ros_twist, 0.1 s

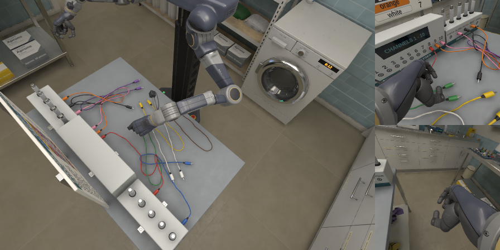R 440 -398 130, 24 34 -91, 82 -57 0, 10, tips 17 29 106, 18 65 108, 6 44 74, -10 40 66, -22 39 60. L 487 233 63, -12 -41 -90, -96 27 1, 13, tips 17 -27 106, 17 -67 108, 7 -43 74, -10 -40 66, -21 -39 60. Base. Camera 739 669 982, -40 -26 -88, -68 72 10

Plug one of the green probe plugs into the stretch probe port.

right_twist: {linear: {x: 0.000, y: 0.000, z: 0.000}, angular: {x: 0.00, y: 0.00, z: 0.00}}
right_gripper: {position: 0.010}
right_thumb: {thumb_x: 0.000, thumb_y: 0.000, thumb_z: 0.000}
right_index: {index_x: 0.000, index_y: 0.000, index_z: 0.000}
right_middle: {middle_x: 0.000, middle_y: 0.000, middle_z: 0.000}
right_ring: {ring_x: 0.000, ring_y: 0.000, ring_z: 0.000}
right_little: {little_x: 0.000, little_y: 0.000, little_z: 0.000}
left_twist: {linear: {x: -0.016, y: -0.073, z: -0.116}, angular: {x: 0.07, y: 0.19, z: 0.04}}
left_gripper: {position: 0.012}
left_thumb: {thumb_x: 0.000, thumb_y: 0.000, thumb_z: 0.000}
left_index: {index_x: 0.000, index_y: 0.000, index_z: 0.000}
left_middle: {middle_x: 0.000, middle_y: 0.000, middle_z: 0.000}
left_ring: {ring_x: 0.000, ring_y: 0.000, ring_z: 0.000}
left_little: {little_x: 0.000, little_y: 0.000, little_z: 0.000}
cmd_vel: {linear: {x: 0.000, y: 0.000}, angular: {z: 0.00}}
